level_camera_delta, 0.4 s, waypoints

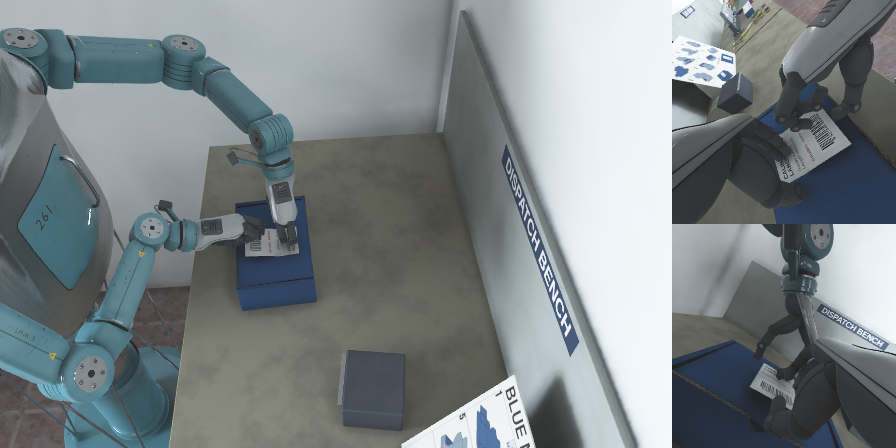R -213 946 764, 42 86 28, 89 -45 6, 15, tips 17 26 106, 17 68 108, 7 44 74. L -148 946 798, -6 97 22, -29 -23 93, 42, tips 15 -18 124, 21 -74 126, 4 -76 126. Base. Camera 1046, -3 76 65, 100 3 0

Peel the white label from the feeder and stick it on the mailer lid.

R501501500500500500499t501501500i500500500m500500499 L499508502502500501508t500500500i500489500m500495501 B500500500
